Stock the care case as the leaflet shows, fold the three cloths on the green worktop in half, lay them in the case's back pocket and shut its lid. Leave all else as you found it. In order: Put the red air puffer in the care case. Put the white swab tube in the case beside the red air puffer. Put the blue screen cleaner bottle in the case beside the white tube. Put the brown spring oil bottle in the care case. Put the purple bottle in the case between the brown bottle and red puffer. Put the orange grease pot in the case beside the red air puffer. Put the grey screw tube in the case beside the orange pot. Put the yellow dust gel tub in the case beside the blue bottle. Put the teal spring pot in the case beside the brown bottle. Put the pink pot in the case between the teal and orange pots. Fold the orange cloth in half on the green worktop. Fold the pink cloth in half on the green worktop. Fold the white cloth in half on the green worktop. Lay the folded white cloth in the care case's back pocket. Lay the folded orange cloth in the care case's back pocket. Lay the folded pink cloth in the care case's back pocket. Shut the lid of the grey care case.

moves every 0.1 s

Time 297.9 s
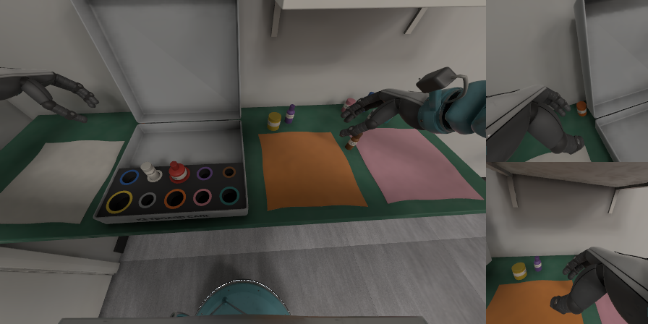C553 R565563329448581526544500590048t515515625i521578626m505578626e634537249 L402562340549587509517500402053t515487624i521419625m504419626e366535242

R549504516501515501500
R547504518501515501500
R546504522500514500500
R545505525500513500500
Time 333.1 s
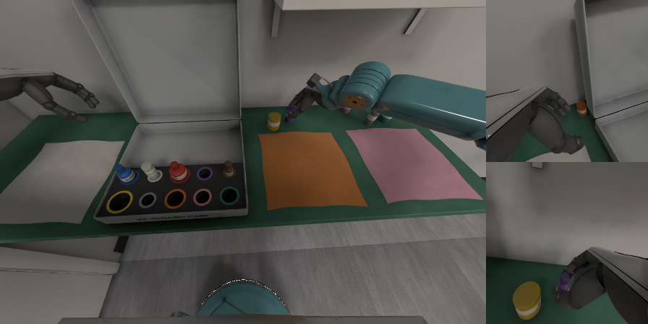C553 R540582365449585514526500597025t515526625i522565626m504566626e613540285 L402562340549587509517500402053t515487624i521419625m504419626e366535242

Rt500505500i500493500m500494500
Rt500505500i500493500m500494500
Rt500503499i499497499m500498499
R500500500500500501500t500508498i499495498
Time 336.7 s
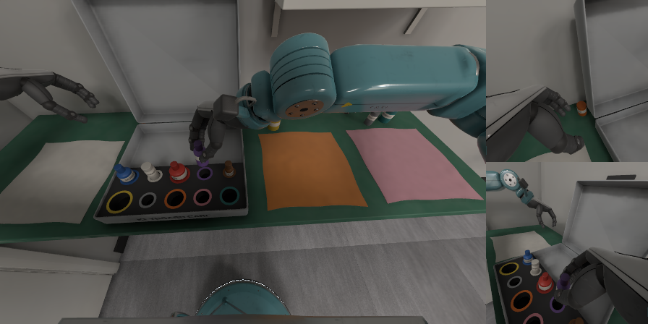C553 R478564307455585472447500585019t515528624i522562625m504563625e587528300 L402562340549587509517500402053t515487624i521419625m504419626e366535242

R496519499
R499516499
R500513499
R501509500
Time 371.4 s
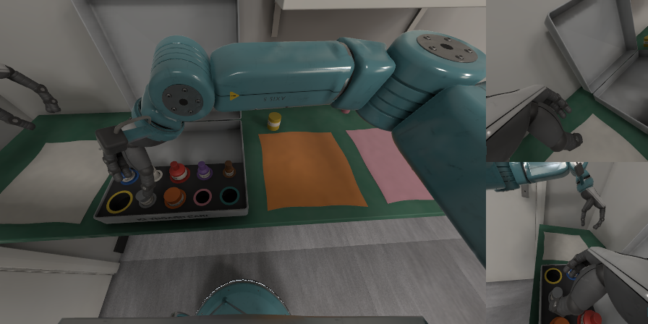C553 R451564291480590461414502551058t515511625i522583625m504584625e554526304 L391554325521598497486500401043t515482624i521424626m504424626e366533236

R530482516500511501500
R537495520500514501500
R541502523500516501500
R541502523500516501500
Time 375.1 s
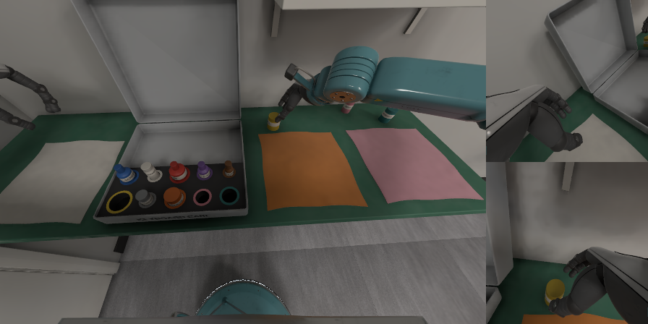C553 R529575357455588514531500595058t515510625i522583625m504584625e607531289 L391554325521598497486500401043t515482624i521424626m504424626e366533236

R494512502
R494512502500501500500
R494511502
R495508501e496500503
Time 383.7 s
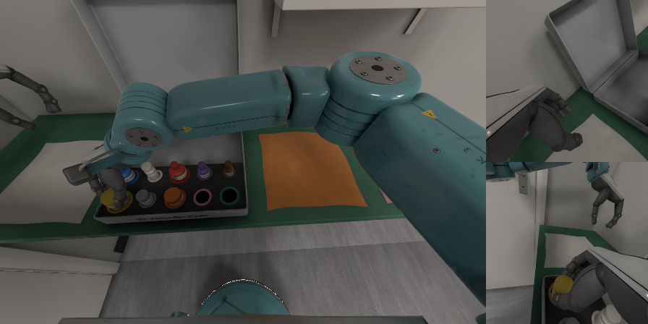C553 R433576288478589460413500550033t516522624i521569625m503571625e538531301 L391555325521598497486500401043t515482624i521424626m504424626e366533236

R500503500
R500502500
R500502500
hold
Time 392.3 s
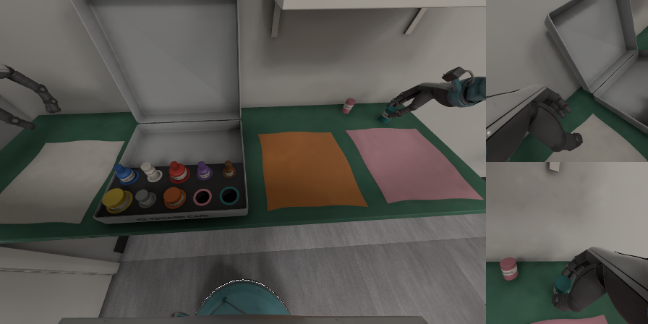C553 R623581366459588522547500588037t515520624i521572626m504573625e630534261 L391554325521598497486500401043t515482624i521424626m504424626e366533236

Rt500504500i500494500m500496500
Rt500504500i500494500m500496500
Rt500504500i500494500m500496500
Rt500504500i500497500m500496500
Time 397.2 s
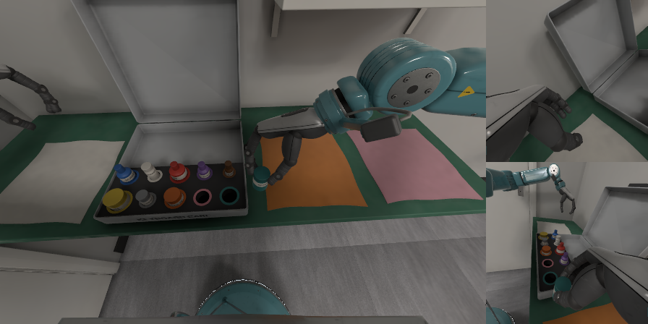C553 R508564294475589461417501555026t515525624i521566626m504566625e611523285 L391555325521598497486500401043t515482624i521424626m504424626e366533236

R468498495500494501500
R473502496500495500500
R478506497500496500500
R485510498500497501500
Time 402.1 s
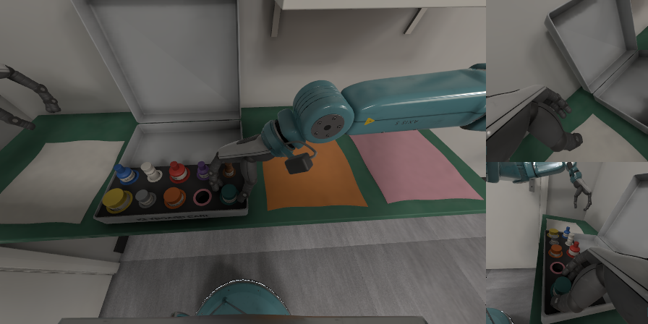C553 R493577292478589459412500547043t515517625i521576626m505575625e598527295 L391554325521598497486500401043t515482624i521424626m504424626e366533236

R501491500
R502483500
R504478500
R510475504500503500500
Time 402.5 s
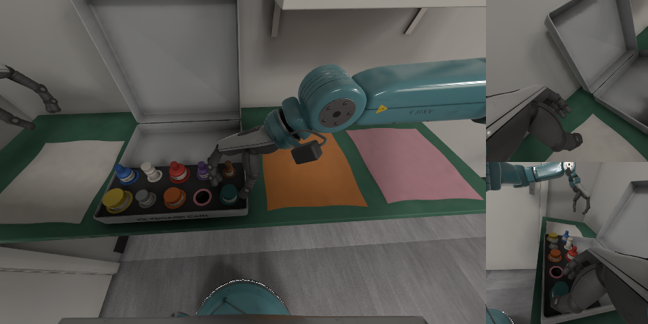C553 R494571292478589460412500547047t515516625i521577626m505578625e599525294 L391554325521598497486500401043t515482624i521424626m504424626e366533236

R517476508500507500500
R525485511500511501500
R530496513499513501500e529497477
R532501516499515501500
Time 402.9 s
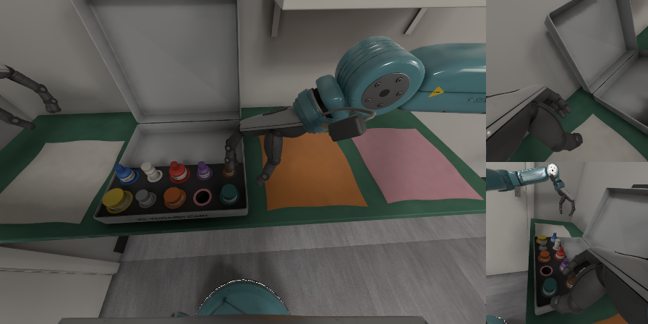C553 R504564297472588463420499560047t515516625i521577626m505578625e609522287 L391554325521598497486500401043t515482624i521424626m504424626e366533236

R533502516500515500500
R533502516500515500500
R533502516499515500500
R533502515499515500500
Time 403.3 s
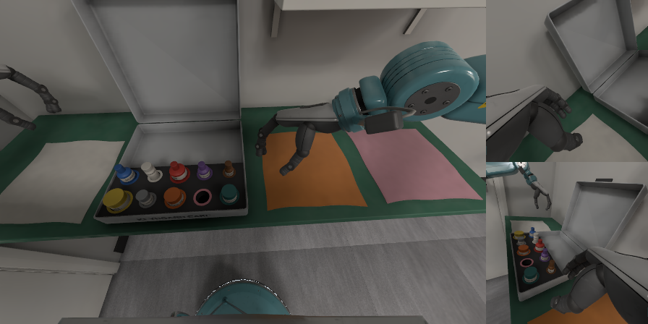C553 R518565304463588470436499577047t515516625i521577626m505578625e620524275 L391555325521598497486500401043t515482624i521424626m504424626e366533236

R532503515499515500500
R532502516500515501500
R532502516500515501500
R532502515500515500500
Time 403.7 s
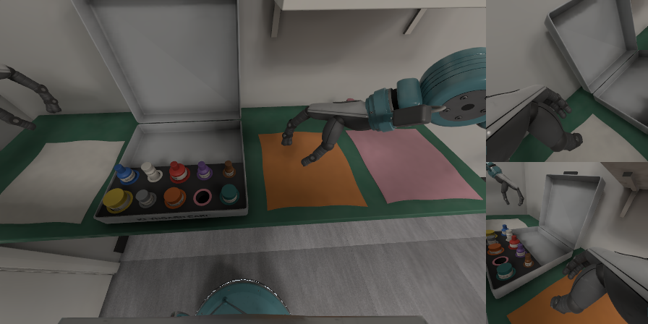C553 R532566311456587479455499589047t515516625i521577626m505578625e628527264 L391555325521598497486500401043t515482624i521424626m504424626e366533236

R532503516499516500500e511503478
R531503516499516500500e509502480
R530502517500515500500e508504482
R529502517500515500500e506504485
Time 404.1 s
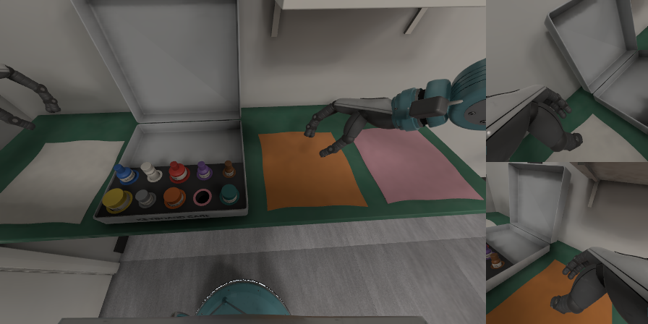C553 R545567318452587489477500597047t515516625i521577626m505578625e632529255 L391554325521598497486500401043t515482624i521424626m504424626e366533236

R528503517500515500500e505503487
R527503517500515500500
R526503517500516500500
R526504518500516500500
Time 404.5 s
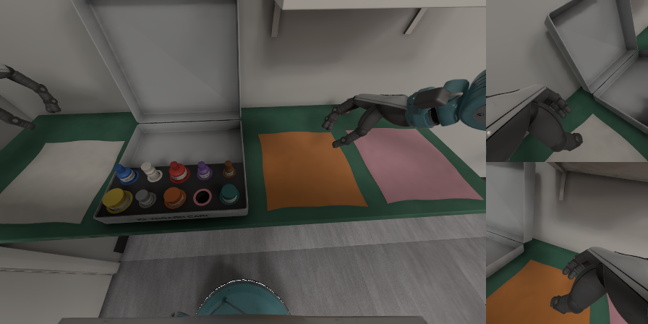C553 R557568326450586500499500600047t515516625i521577626m505578625e634530251 L391554325521598497486500401043t515482624i521424626m504424626e366533236

R525504519501515500500
R524504518501515500500
R524504518500515500500
R524503519500516500500
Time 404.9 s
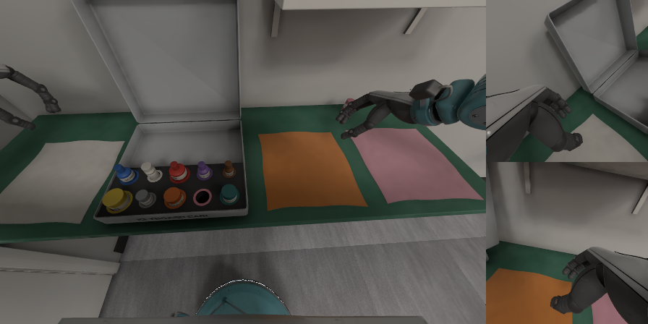C553 R567570335451586511522500598047t515516625i521577626m505578625e634531250 L391554325521598497486500401043t515482624i521424626m504424626e366533236

R524503519500516500500
R524504518500515500500
R523504518500515500500
R523504519500515500500
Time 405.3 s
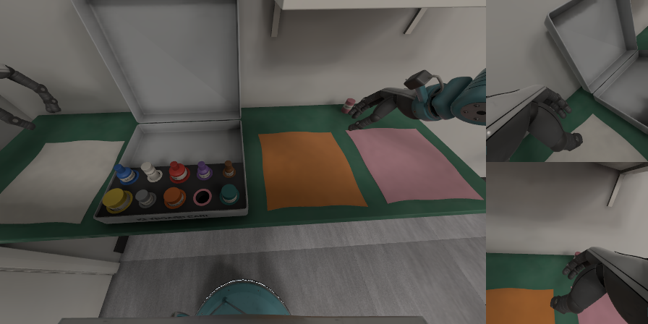C553 R578571343454586522544500590047t515516625i521577626m505578625e633532252 L391554325521598497486500401043t515482624i521424626m504424626e366533236

R522503519501515500500
R522503521501514500500
R520503524500512500500
R519503527500511500500e492494519
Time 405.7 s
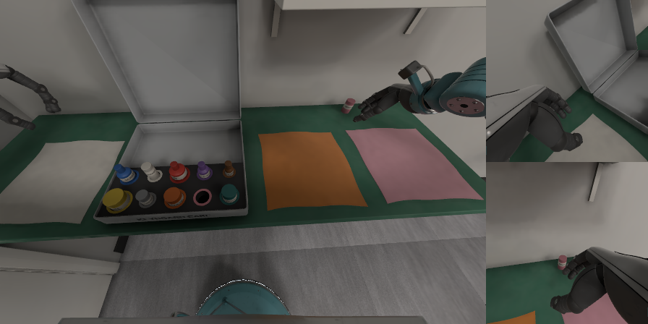C553 R588573353459586531561500579047t515516625i521577626m505578625e632532256 L391554325521598497486500401043t515482624i521424626m504424626e366533236

R516503529500510499500
R513502528501507499500
R511503526500506500500
R510502523500505500500
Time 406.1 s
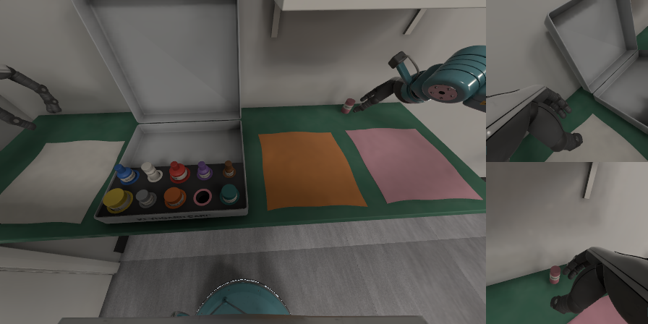C553 R594574366463586536570500571047t515516625i521577626m505578625e628530265 L391555325521598497486500401043t515482624i521424626m504424626e366533236

R507501519500504500500
R506501515501503500500
R505501513501502499500
R504500509
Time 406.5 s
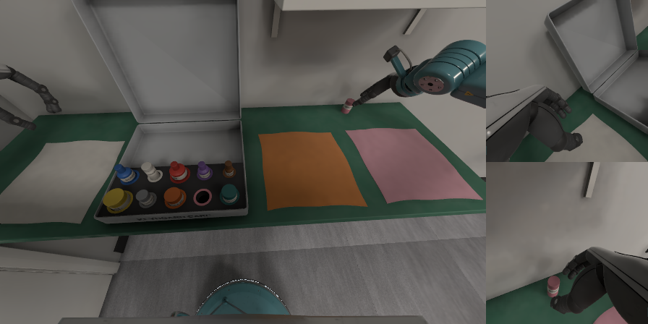C553 R597575373465586538573500568047t515516625i521577626m505578625e625530270 L391555325521598497486500401043t515482624i521424626m504424626e366533236

R502500506500501500500
R501500503
hold
R500500500
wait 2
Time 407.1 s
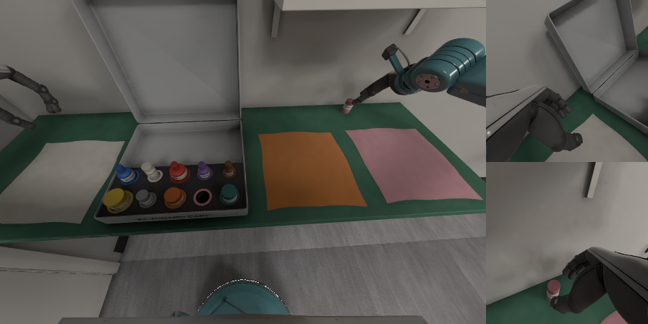C553 R597575374465586538574500567047t515516625i521577626m505578625e624530272 L391555325521598497486500401043t515482624i521424626m504424626e366533236

R499502501
R498505503
R497509506
R496511507500501500500
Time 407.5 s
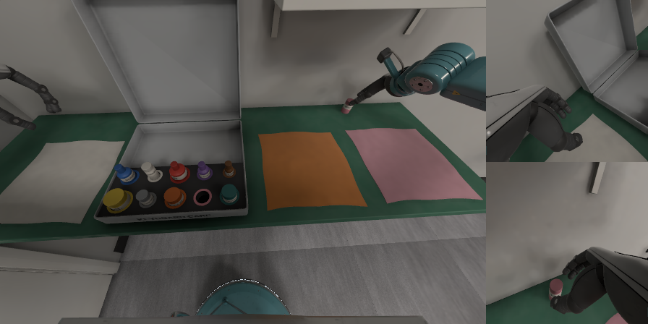C553 R596578376466586538574500567047t515516625i521577626m505578625e623531273 L391555325521598497486500401043t515482624i521424626m504424626e366533236

R495511507
R495510507
R497508505
R499505503
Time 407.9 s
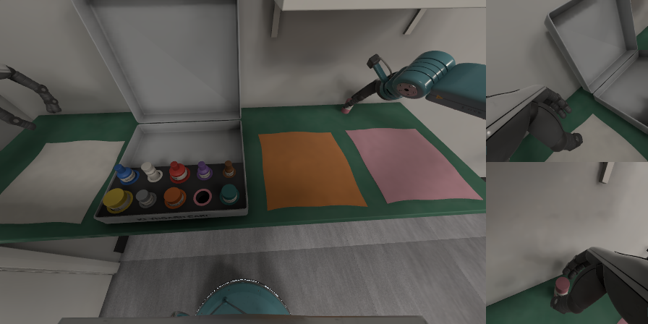C553 R595581379466586538574500567047t515516625i521577626m505578625e621532276 L391555325521598497486500401043t515482624i521424626m504424626e366533236

hold
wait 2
Rt500506500i500494500m500495500
hold
Rt500506500i500494500m500495500
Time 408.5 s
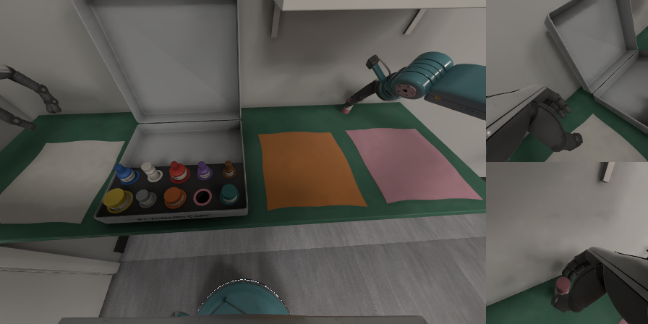C553 R595582379466586538574500567039t515519625i521573626m505575625e620532276 L391555325521598497486500401043t515482624i521424626m504424626e366533236

Rt500505500i500494500m500495500
Rt500505500i500494500m500495500
Rt500505500i500493500m500495500
Rt500506500i500493500m500495500
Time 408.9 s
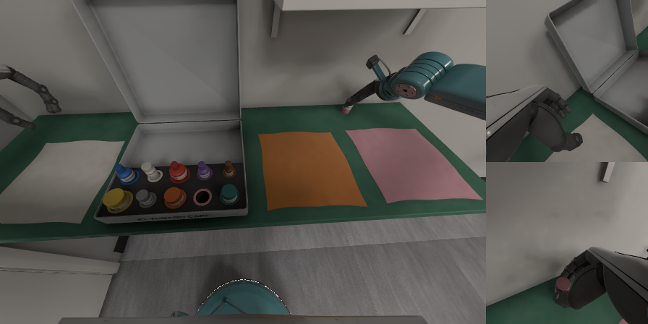C553 R595582379466586538574500567027t515525625i521566626m505569625e621532276 L391555325521598497486500401043t515482624i521424626m504424626e366533236

Rt500506499i500493499m500495500
Rt500501499i500499499m500495500
Rm499495500
Rt500504499i499496499m499500500
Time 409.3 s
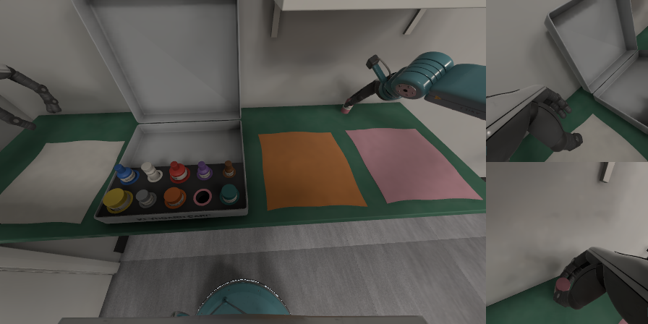C553 R595582379466586538574500567024t515525625i522564626m504564626e620532276 L391555325521598497486500401043t515482624i521424626m504424626e366533236

Rt501509498i499493498m500500499
Rt501511498i499492499
Rm500499499
Rm500498499
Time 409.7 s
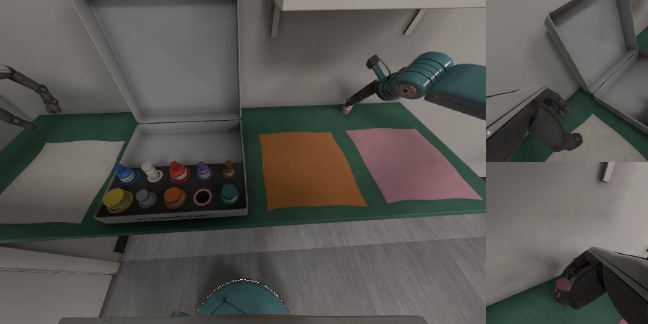C553 R595582379466586538574500567022t515527624i521564626m504565625e620532276 L391555325521598497486500401043t515482624i521424626m504424626e366533236

hold
Ri500492497
hold
Rt501510498
R500498500
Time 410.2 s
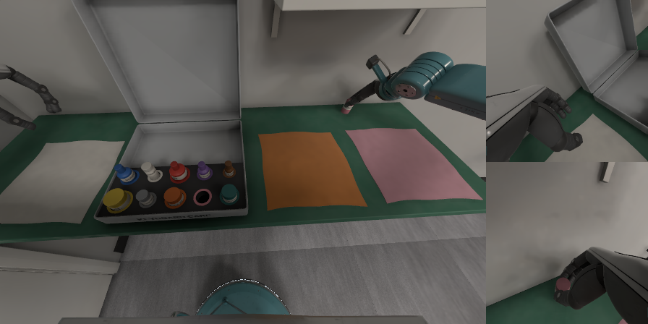C553 R595582379466586538574500567022t515527624i521563626m504564625e620532276 L391555325521598497486500401043t515482624i521424626m504424626e366533236

R500495499t501511498i499492498
R499490497
R498486495500499500500
R496486489500496500500i500491497m500497499
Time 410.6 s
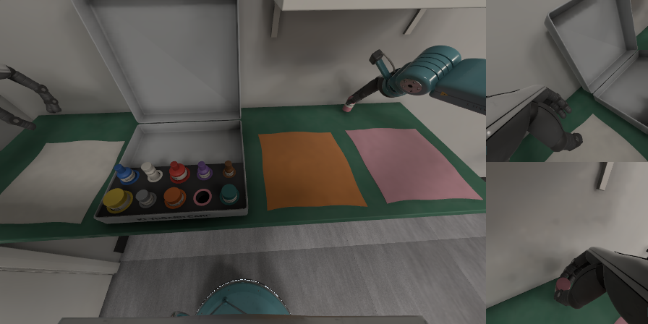C553 R594578378466586538574500567022t515527625i521564626m504564625e621531275 L391555325521598497486500401043t515482624i521424626m504424626e366533236

R493490482500493500500t501511497
R489493475500491500500
R487495470500489500500t501512497
R485497466500487500500e515498473
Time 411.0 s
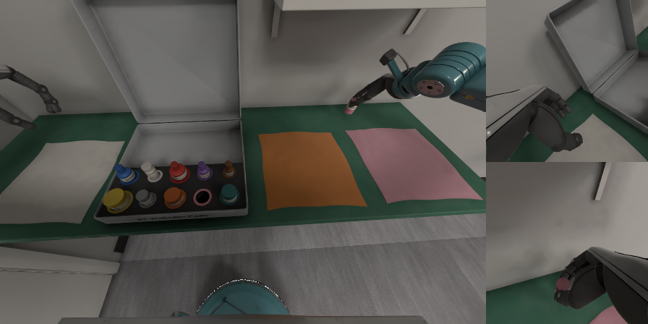C553 R590574367461586534565499576022t514527625i522563626m504564625e627531267 L391555325521598497486500401043t515482624i521424626m504424626e366533236

R483497462500485500500
R481496461499484501500
R480496462499484501500
R478495465500484500500
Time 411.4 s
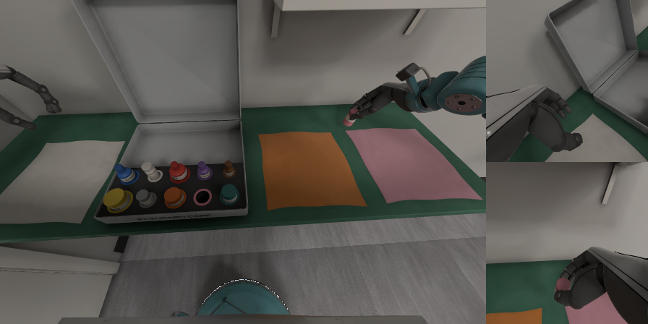C553 R582573351454586524546500589021t514527625i522563626m504564625e632531255 L391555325521598497486500401043t515482624i521424626m504424626e366533236

R477495468500483500500
R475495471499483501500
R474495474499484501500
R473494476500484500500
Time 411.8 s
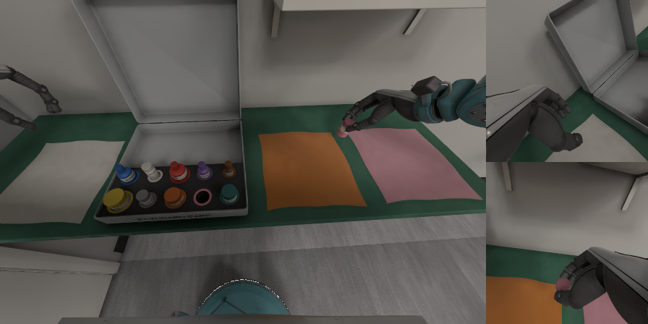C553 R571571337450586513524500597021t514527625i522563626m504564625e634532249 L391555325521598497486500401043t515482624i521424626m504424626e366533236

R472494478500484500500
R472494480499484500500
R471494481499484500500
R471494480500484501500
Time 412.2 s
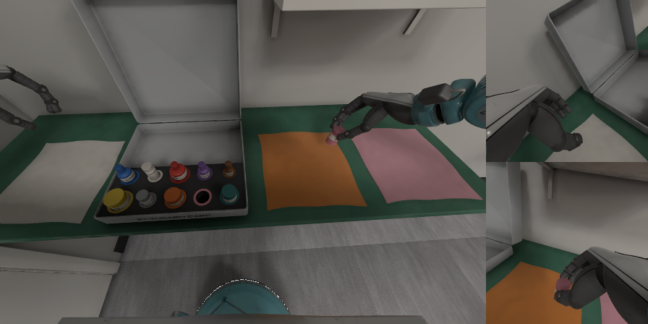C553 R559568328449586500500500600021t514527625i522563626m504564625e634532250 L391555325521598497486500401043t515482624i521424626m504424626e366533236

R471494480500484501500
R471494480500484500500e497493510
R471494480500484500500
R472494480500484500500
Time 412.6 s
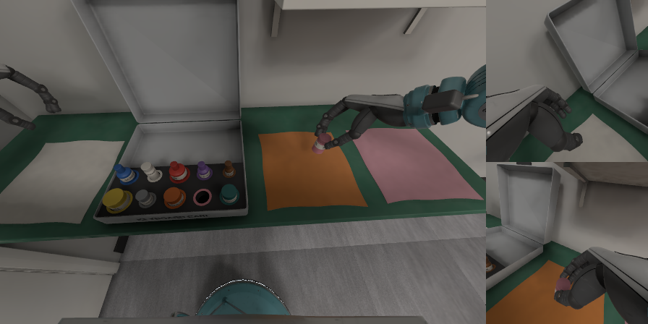C553 R546565318450586489477499597021t514527625i522563626m504564625e633529253 L391554325521598497486500401043t515482624i521424626m504424626e366533236

R471494480499484500500t503512497
R471494480499484500500
R471494480500484501500
R469494480500484501500
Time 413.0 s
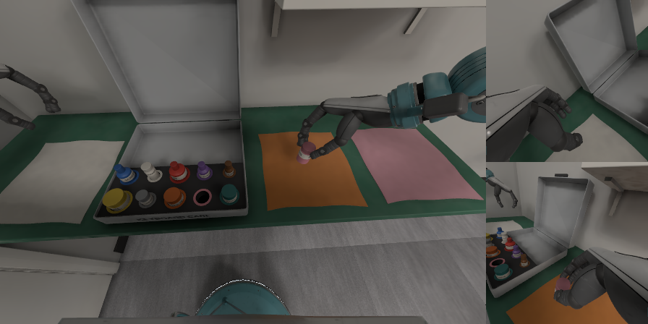C553 R534562309454586477454500589021t515527624i522563626m504564625e630527260 L391554325521598497486500401043t515482624i521424626m504424626e366533236

R467495480500484500500
R463495481500484500500e483488528
R459495482500484500500
R455496484500485500500
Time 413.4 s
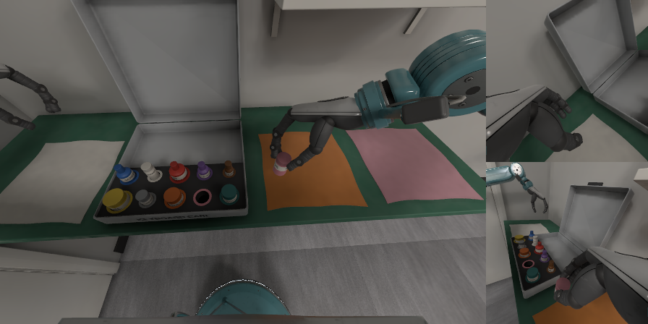C553 R518560300462586466434500575021t515527624i522563626m504564625e622522273 L391554325521598497486500401043t515482624i521424626m504424626e366533236

R451498486499486501500
R451499488499487501500e460490537
R453499490500489500500
R456499493501491500500
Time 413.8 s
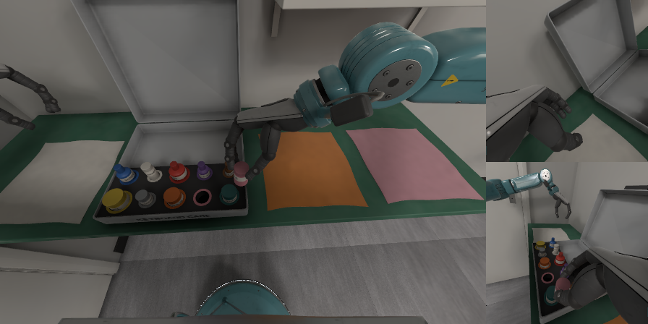C553 R498559294469586459421501561021t515527624i522563626m504564625e604518289 L391554325521598497486500401043t515482624i521424626m504424626e366533236

R459499494501493501500
R464502495500494501500
R470507496500494501500
R477512497500496501500e477503510
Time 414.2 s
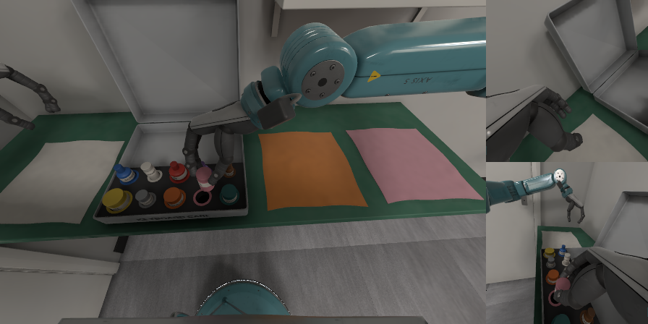C553 R482561292473586456415500552021t515527624i522563626m504564625e589518298 L391554325521598497486500401043t515482624i521424626m504424626e366533236

R486516498500498500500
R494518499500499500500
R498517500
R500513500
